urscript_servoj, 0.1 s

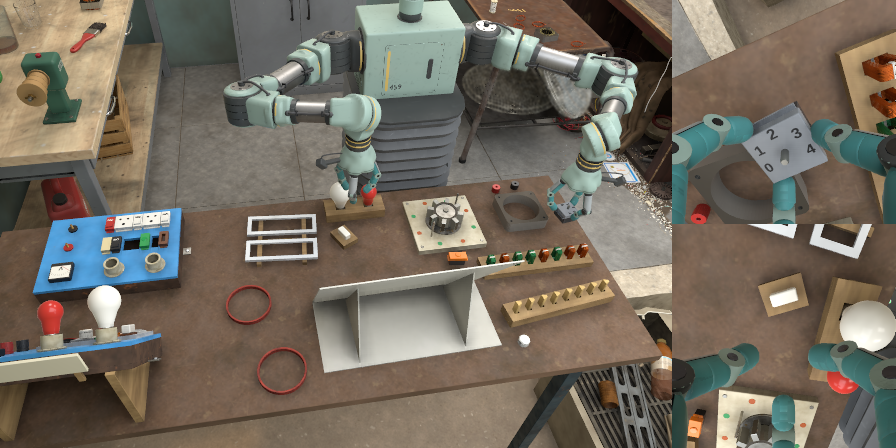R joints 98 47 -86 117 -121 119 49, 433 -212 978, -1 0 -100, -94 33 1, 42, tips 0 -29 147, 25 14 146, -25 14 146. L joints 87 59 -87 99 -127 110 13, 490 358 895, 0 0 -100, 99 14 0, 49, tips 0 30 146, 29 -17 147, -29 -17 147. Torso joints 320. Base. Camera 1391 -407 1903, -67 10 -73, 14 99 1
servoj([1.7027, 0.8153, -1.5009, 2.0336, -2.1121, 2.0751, 0.8616]) # right
rq_move(181) # right
set_thumb([0.000, -0.029, 0.147]) # right
set_index([0.025, 0.014, 0.146]) # right
set_middle([-0.025, 0.014, 0.146]) # right
servoj([1.5140, 1.0300, -1.5208, 1.7335, -2.2205, 1.9139, 0.2302]) # left
rq_move(168) # left
set_thumb([0.000, 0.030, 0.146]) # left
set_index([0.029, -0.017, 0.147]) # left
set_middle([-0.029, -0.017, 0.147]) # left
set_torso([0.320])
set_base([0.000, 0.000, 0.0000])

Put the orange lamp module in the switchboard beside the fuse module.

servoj([1.6595, 0.5932, -1.5329, 1.8772, -2.1339, 1.9943, 0.7453]) # right
rq_move(179) # right
servoj([1.6651, 1.0619, -1.5512, 1.9102, -2.1706, 2.0232, -0.0443]) # left
rq_move(194) # left
set_thumb([0.000, 0.020, 0.143]) # left
set_index([0.014, -0.009, 0.141]) # left
set_middle([-0.014, -0.009, 0.142]) # left
set_base([0.000, 0.000, 0.0003])
